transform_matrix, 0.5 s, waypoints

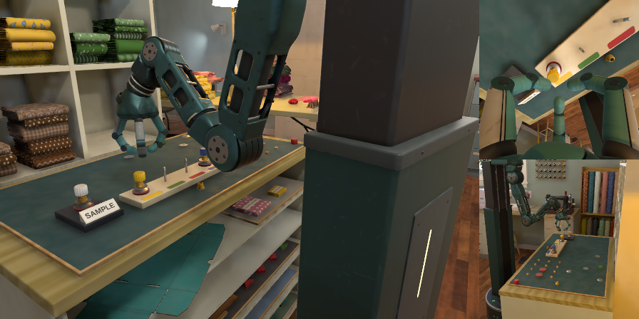R 440 85 902, 0 0 -100, -82 -58 0, 29, tips 0 -23 137, 20 11 137, -20 11 136. Base. Camera -292 407 1145, 72 -62 -32, -66 -76 -1
matrix: 0.576 -0.817 -0.004 0.440 -0.817 -0.576 -0.003 0.085 0.000 0.005 -1.000 0.902; gripper: 0.029; thumb: 0.000 -0.023 0.137; index: 0.020 0.011 0.137; middle: -0.020 0.011 0.136
base: 0.000 0.000 0.000

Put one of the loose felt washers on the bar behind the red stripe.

matrix: 0.576 -0.817 -0.004 0.439 -0.817 -0.576 -0.002 0.084 0.000 0.004 -1.000 0.902; thumb: 0.000 -0.022 0.136; index: 0.020 0.012 0.137; middle: -0.020 0.011 0.137
base: -0.021 0.002 -0.180
